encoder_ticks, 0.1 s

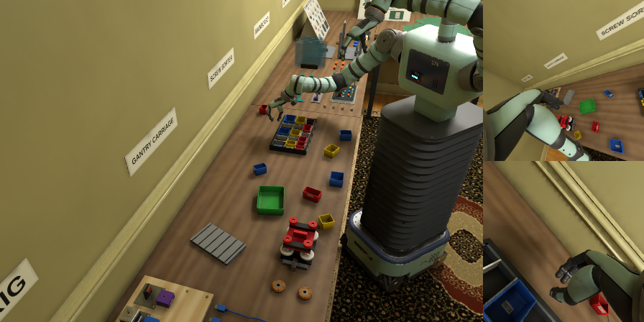R joints 25 36 -3 94 42 -105 83, 532 -410 84, 0 1 -100, 75 -66 -1, 16, tips 13 25 105, 20 53 105, 6 54 105. L joints 140 43 -91 88 131 -97 103, 468 -10 514, 0 1 -100, -100 0 0, 81, tips 13 10 103, 18 -89 104, 3 -90 105. Torso joints 267. Base. Camera 1332 927 985, -33 -73 -59, -89 45 -4
2335,2452,2013,3122,2531,852,2998,16,13,25,105,20,53,105,6,54,105,3643,2541,1015,3055,3539,939,3226,81,13,10,103,18,-89,104,3,-90,105,267,0,0,2048

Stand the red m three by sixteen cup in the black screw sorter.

2304,2508,2059,3086,2553,919,2936,17,13,25,105,20,53,105,6,53,105,3643,2541,1015,3055,3539,939,3225,81,13,10,103,18,-89,104,3,-90,105,267,0,0,2048
